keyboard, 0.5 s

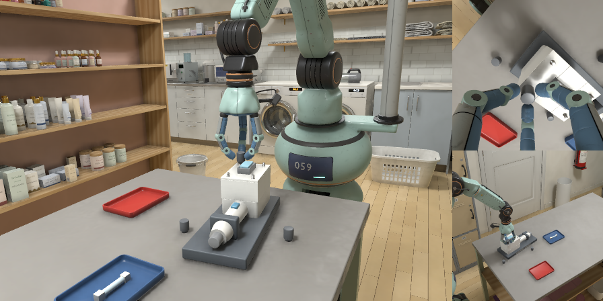R 27 209 768, -1 100 0, -18 0 -98, 25, tips 0 -20 147, 18 10 147, -18 10 147. Base. Camera 1145, -1 26 97, 100 3 0

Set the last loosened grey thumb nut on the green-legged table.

> f1 e10 x25 thumb 0 11 -5 index -12 -7 -7 middle 13 -7 -7
